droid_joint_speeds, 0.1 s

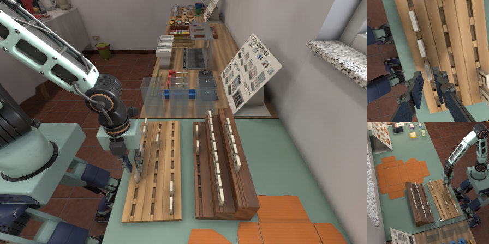R joints 31 8 35 138 -8 36 -84, 339 10 93, 1 0 -100, 100 7 1, 22. Torso joints 268. Base. Camera 518 -292 580, -3 72 -69, 100 3 -2

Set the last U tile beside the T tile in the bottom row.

[-0.03, 0.06, -0.02, 0.02, -0.07, -0.06, 0.06, 0.84, 0.000, 0.000, 0.000, 0.00]
